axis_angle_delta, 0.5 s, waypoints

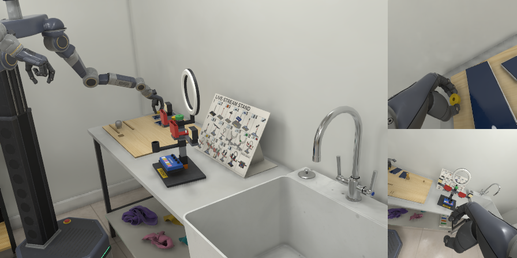R 348 -329 494, -7 16 -98, 91 42 0, 35, tips 15 22 124, 23 71 126, 7 72 126, -10 41 66, -21 39 60. L 429 657 29, -5 3 -100, -50 -87 0, 22, tips 15 -28 124, 24 -64 126, 6 -66 126, -10 -40 60, -21 -39 54. Base. Camera 1337 -1651 828, -26 90 -36, 96 25 -8

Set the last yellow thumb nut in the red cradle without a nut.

right position: 0.0 0.0 0.0; gripper: 3.5; thumb: 0.0 0.0 0.0; index: 0.0 0.0 0.0; middle: 0.0 0.0 0.0; ring: 0.0 0.0 -0.1; little: 0.0 0.0 0.0
left position: -0.8 -1.0 4.1; rotation: 0.00 0.03 1.00 2.4; gripper: 0.7; thumb: 0.1 -1.0 -0.3; index: -0.1 0.4 -0.1; middle: 0.0 0.5 -0.2; ring: 0.0 -0.1 -0.3; little: 0.0 -0.1 -0.2
base: 0.0 0.0 0.0
